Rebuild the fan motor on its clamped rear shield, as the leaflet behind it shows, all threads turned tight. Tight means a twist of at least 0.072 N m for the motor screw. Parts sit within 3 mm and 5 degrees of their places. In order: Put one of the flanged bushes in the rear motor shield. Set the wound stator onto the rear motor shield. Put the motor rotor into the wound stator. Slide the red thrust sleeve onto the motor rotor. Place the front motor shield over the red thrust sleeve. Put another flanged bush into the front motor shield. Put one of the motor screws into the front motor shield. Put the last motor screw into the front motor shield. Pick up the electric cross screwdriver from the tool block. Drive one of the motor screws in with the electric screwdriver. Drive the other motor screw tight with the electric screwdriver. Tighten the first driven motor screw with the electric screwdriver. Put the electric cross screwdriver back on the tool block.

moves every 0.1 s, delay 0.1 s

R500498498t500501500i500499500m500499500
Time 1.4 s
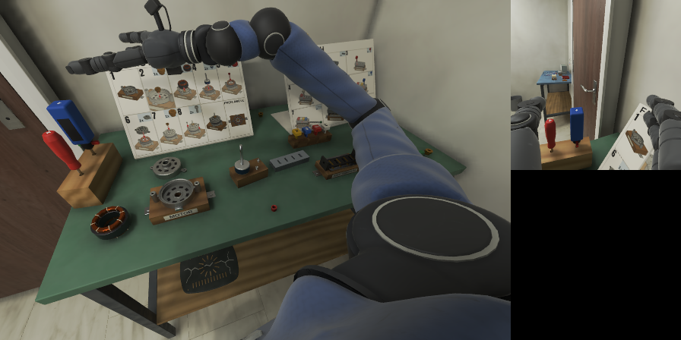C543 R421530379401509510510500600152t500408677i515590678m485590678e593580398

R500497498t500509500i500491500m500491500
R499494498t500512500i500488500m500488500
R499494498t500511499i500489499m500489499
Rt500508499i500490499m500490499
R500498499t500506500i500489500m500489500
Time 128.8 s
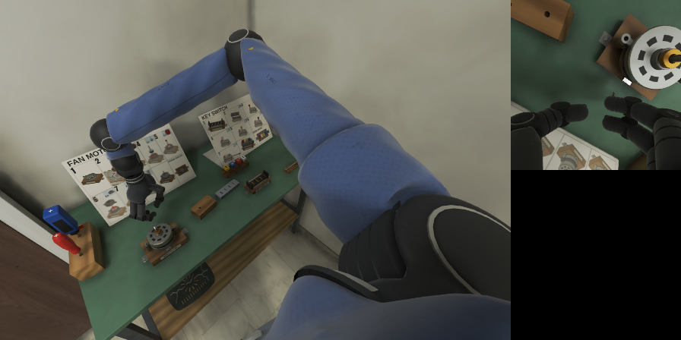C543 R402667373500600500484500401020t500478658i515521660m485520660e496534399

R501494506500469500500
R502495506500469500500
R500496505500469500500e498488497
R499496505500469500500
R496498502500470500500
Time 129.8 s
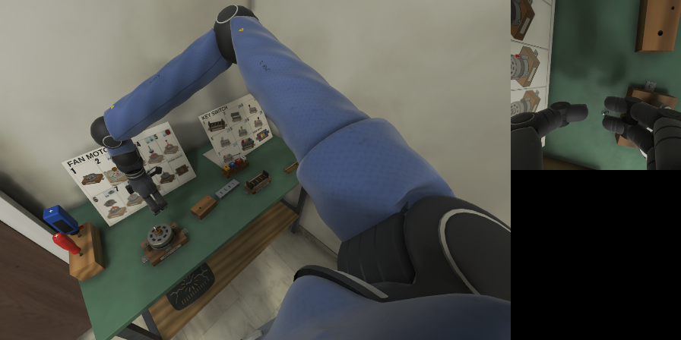C543 R401667376500600500584500446020t500478658i515521660m485520660e490522394

R497504493500469501500
R498504494500469500500
R497504494500469500500e493505498
R497504493500469500500e496511501
R498505493500469500500
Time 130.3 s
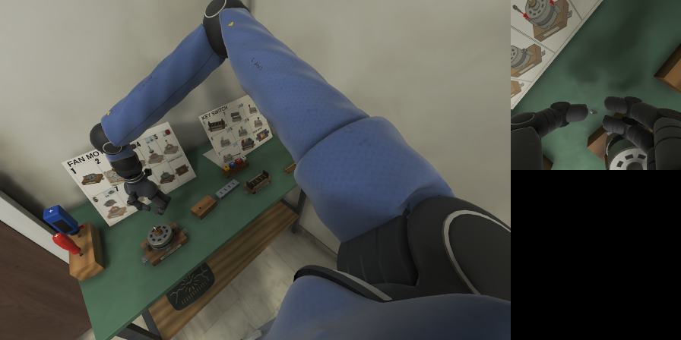C543 R399670373500600500600500501020t500478658i515521660m485520660e486522393

R498505493500469501500
R497505492500470501500e495506499
R497505492500469500500e496512501
R497506492500469500500
R496507491500469500500
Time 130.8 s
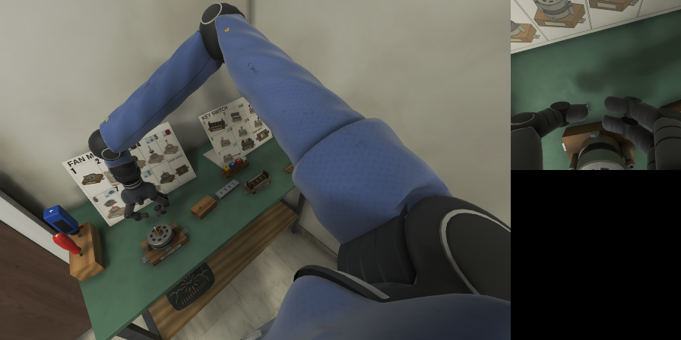C543 R398673370500600499583500556020t500478658i515521660m485520660e483523392

R496508489500469500500e492514499
R496509489500470500500e495516501
R497510490500472501500
R495509491500475501500
R497510492500483500500e491508497
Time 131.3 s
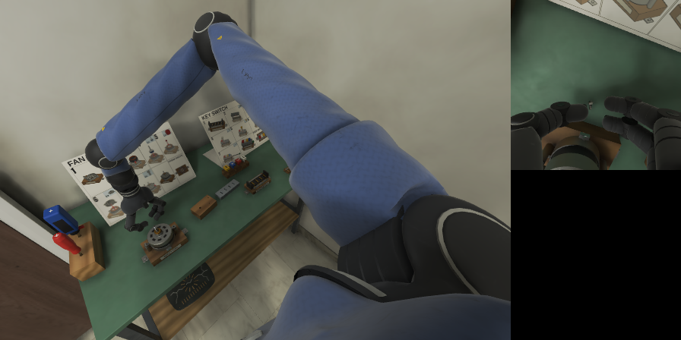C543 R396678365500600499542501591020t500478658i515521660m485520660e478526390

R498509495500491500500e498514502
R500505498500496500500e501512503
hold
R500499499
hold
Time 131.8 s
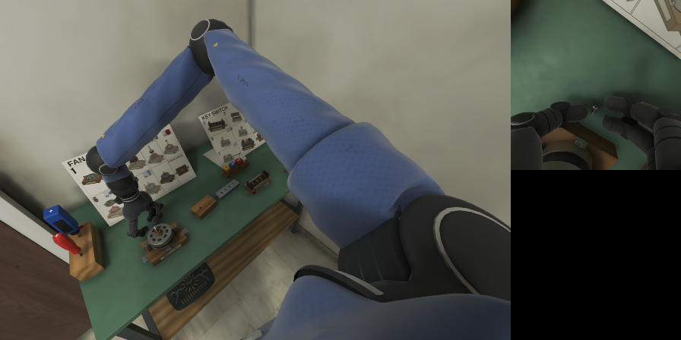C543 R395682364500600499529501596020t500478658i515521660m485520660e478530390

hold
hold
R499500499501498500500
R499502499501496500500
R499502498501494501500
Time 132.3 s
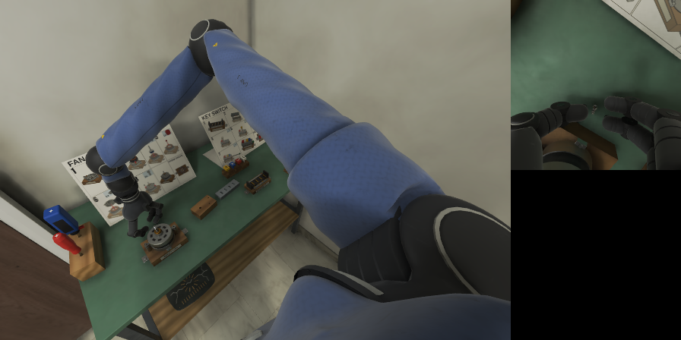C543 R395683364500600500527500596020t500478658i515521660m485520660e477530389

R499503498500494501500
R498506498500495500500
R498509498500497500500
R499509498
R500506499
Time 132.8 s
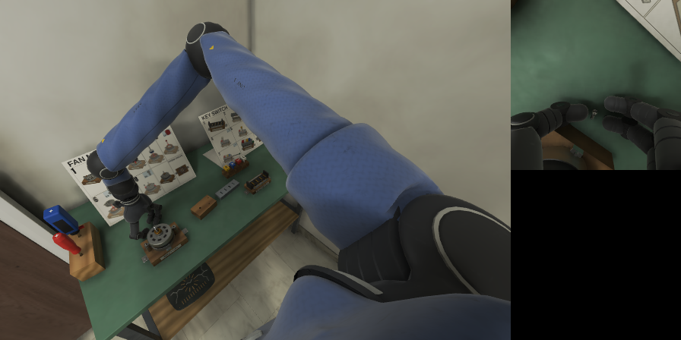C543 R394686364500600500520500598020t500478658i515521660m485520660e475532389

R501503499
hold
R500499498
hold
Rt500504500i500496500m500496500
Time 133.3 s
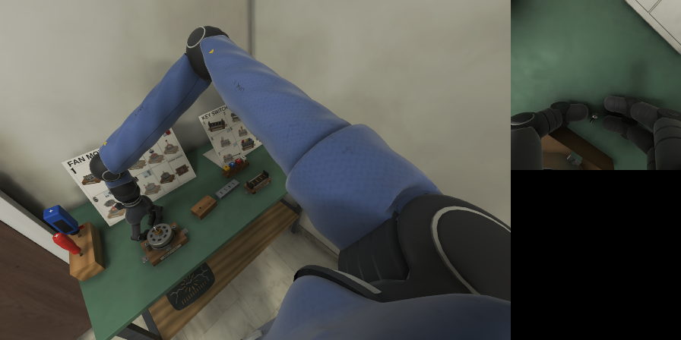C543 R394688363500600500520500598020t500478658i515521660m485520660e475533389

Rt500505500m500495500
Ri500495500m500495500
Rt500503500i500495500m500495500
Rt500503500i500495500m500495500
Rt500503500i500495500m500495500
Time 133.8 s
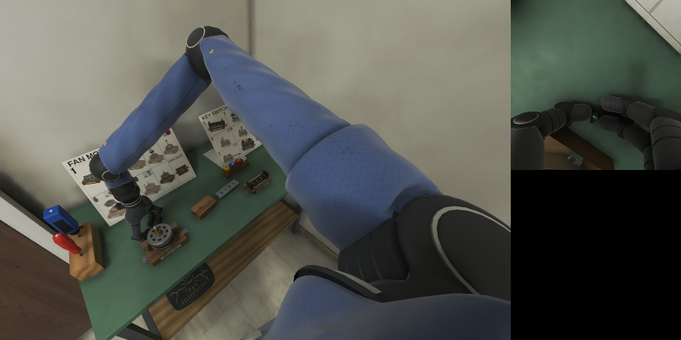C543 R394688363500600500520500598008t500483658i515514660m485514660e475533389

Rt500504500i500495500m500495500
Rt500504500i500495500m500495500
Rt500504500i500496500
Rt500500499i500501500m500499500
Ri500501500m500499499
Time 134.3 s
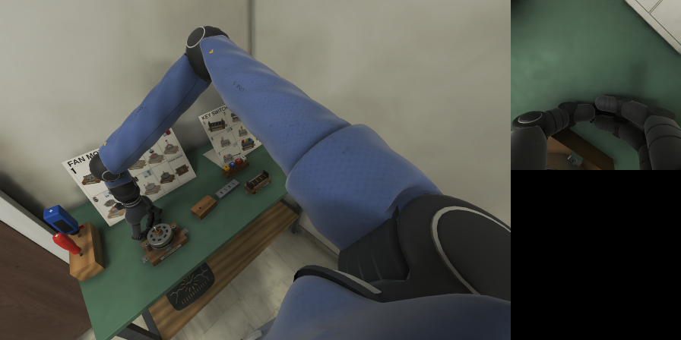C543 R394688363500600500520500598000t500488659i515508660m485509661e475533389

hold
R500498499t500502499i500499499m500498499
R500495499i500499500
R500492499
R500490499
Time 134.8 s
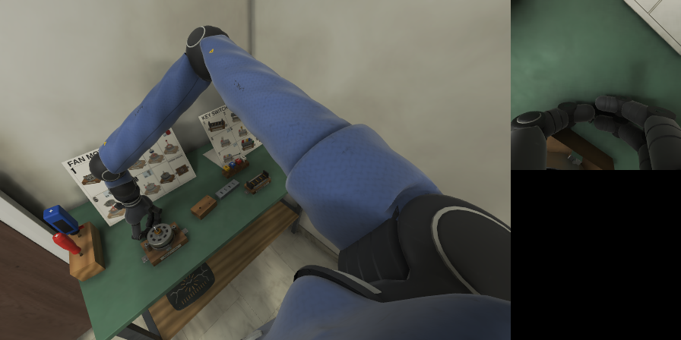C543 R394687364500600500520500598000t500487658i515508660m485508660e476532389

R500488498
R500482498
R500476499
R500477499
R500483499
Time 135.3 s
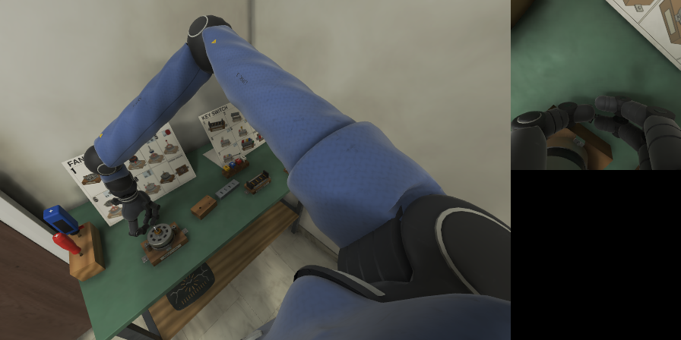C543 R394678363499600500520500598000t500487658i515508660m485508660e478525389

R500490499
hold
hold
hold
R500495500500505500500
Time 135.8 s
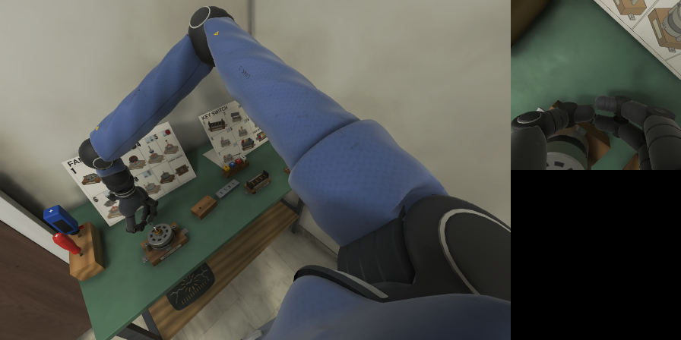C543 R394675363499600500520500598000t500487658i515508660m485509660e478524389

R500492500500512500500
R501488501500519500500
R502486502500523499500
R503485504500526499500e508500504
R503486503500527500500
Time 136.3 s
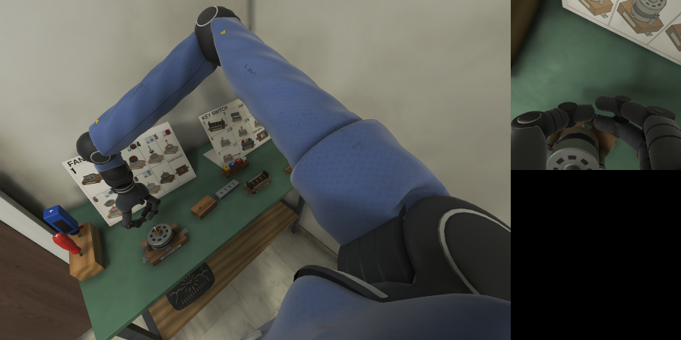C543 R395669365500600500552500585000t500487658i515508660m485509660e482524391

R504488503501527500500
R504489503500527499500
R504490503500528499500
R505491503500527500500
R505492502499527501500
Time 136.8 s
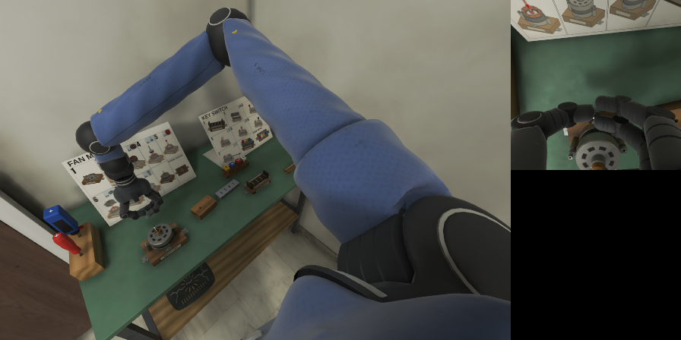C543 R398664367500600500587500549000t500487658i515508660m485508660e489526395

R506493503497527502500e521509511
R506494502496527503500e523509511
R506494502496526503500
R506494502496526502500
R506495502495527502500
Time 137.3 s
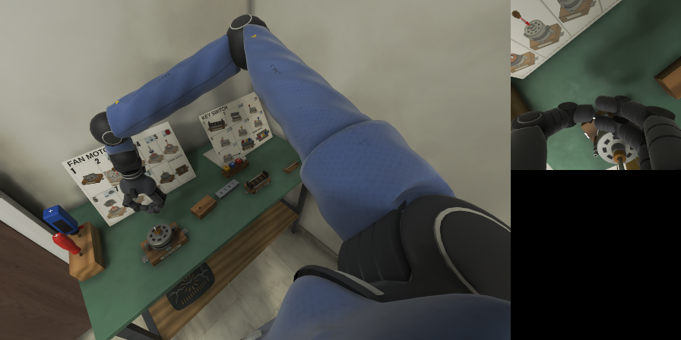C543 R401661369494600495600506501000t500487658i515508660m485508660e500530400

R506495501494527502500
R506496501494526501500
R506496502494526501500
R506496502493526501500e525514508
R506497501493526501500e526514508
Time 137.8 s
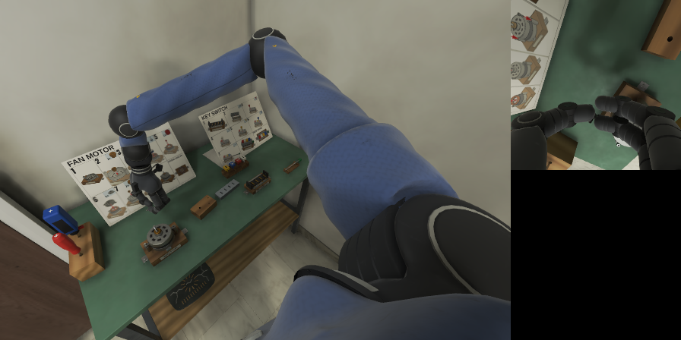C543 R404660370487598488588506452000t500487658i515508660m485508660e513537405

R506497500492526501500e526514507
R506496500491526501500
R506497501491525501500
R506497501490525501500
R507497500489525500500
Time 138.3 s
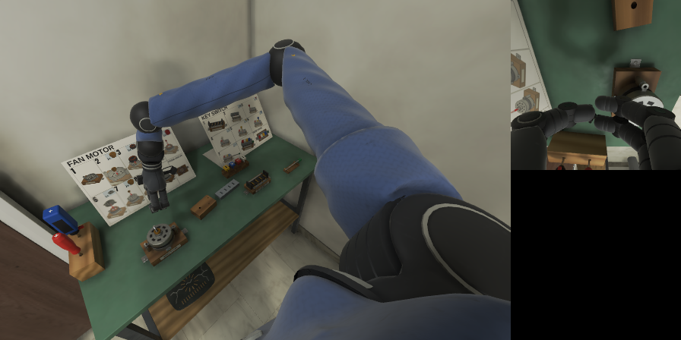C543 R407658371478596481555497417000t500487658i515508660m485508660e527545408

R507498499489525500500
R506498500489524500500
R506498500488524499500
R506497500487524499500
R507498499486523499500e529516500
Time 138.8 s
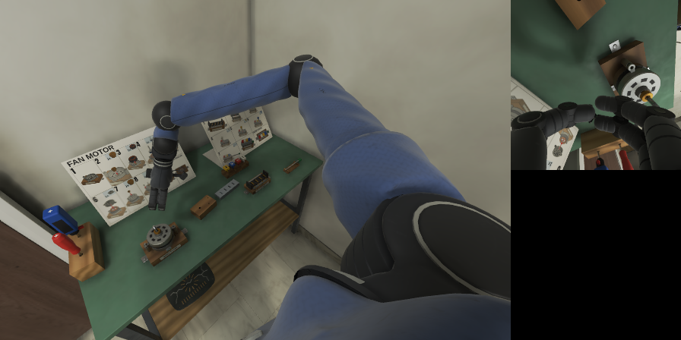C543 R410658371468591473513476404000t500487658i515508660m485509660e541555409

R507498499485523500500e530516500
R506498499485523499500
R507499499484522499500
R507499499483521498500
R507498499483521498500
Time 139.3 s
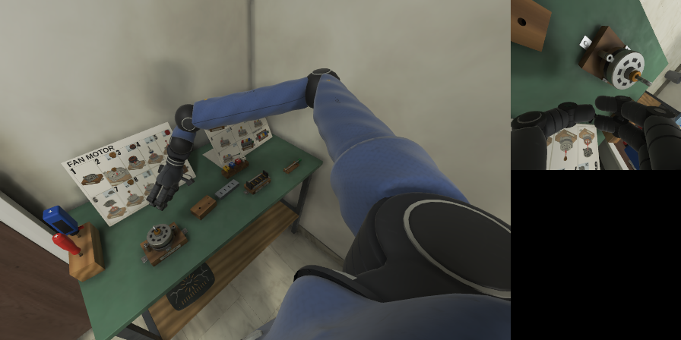C543 R413658371457583464473450417000t500487658i515508660m485509660e556564408

R507498498482521498500
R508499498482520498500
R508499498481519498500e527517494
R507499497480518497500
R507499496479517497500
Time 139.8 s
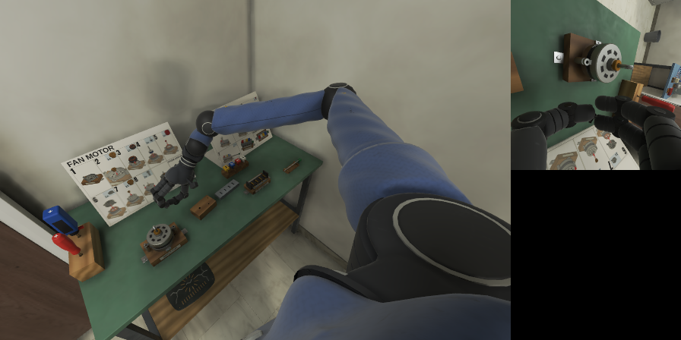C543 R417657371446571456445430454000t500487658i515508660m485508660e570573405

R507499496479517497500
R508499495478516496500
R508499494478515496500
R507499493478515496500
R507499492477514496500e522516490
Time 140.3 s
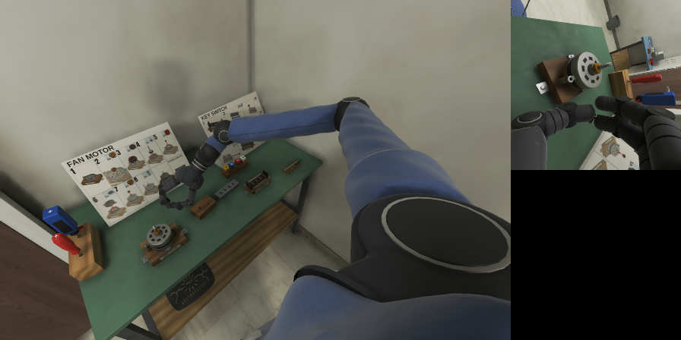C543 R420657368436556448433426502000t500487658i515508660m485509660e582583400

R506499491476512496500
R506499490476512495500
R504499489478511495500
R504499488479509495500
R503500489480507495500
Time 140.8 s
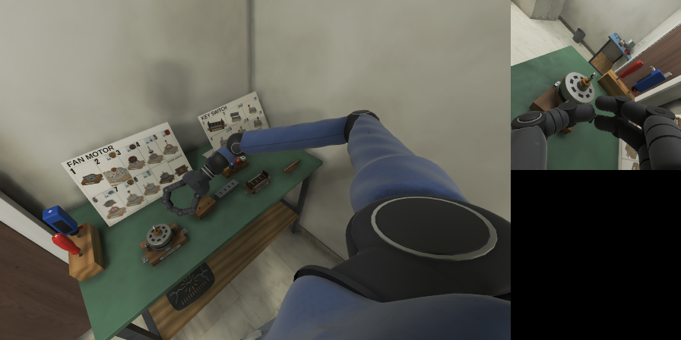C543 R423656363429539442432443545000t500487658i515508660m485508660e590591395

R501500489482507496500
R500500489483506496500e507513493
R500500489485504496500e505510495
R499502488489503499500e503511495
R498504486492502502500
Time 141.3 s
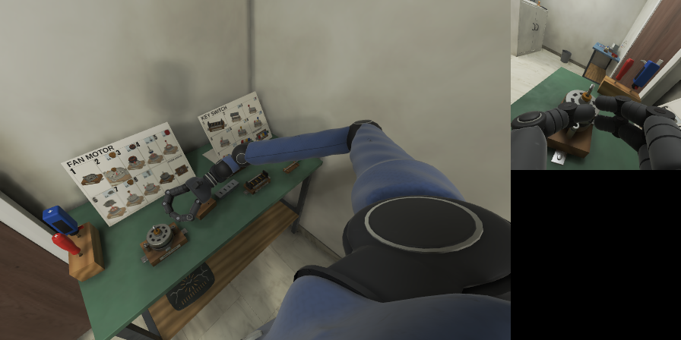C543 R423657358425527439434463565000t500487658i515508660m485508660e593598392

R498507488
R498508492499500501500
R498507496
R499505498
R500503498
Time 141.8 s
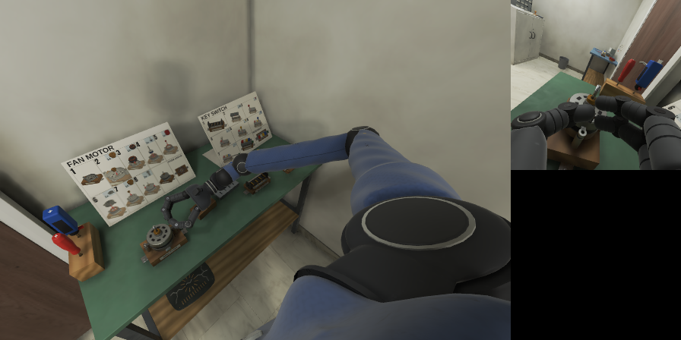C543 R422661355425524439435464567000t500487658i515508660m485508660e592602391

hold
hold
hold
R501503499
R502508499
R502509499
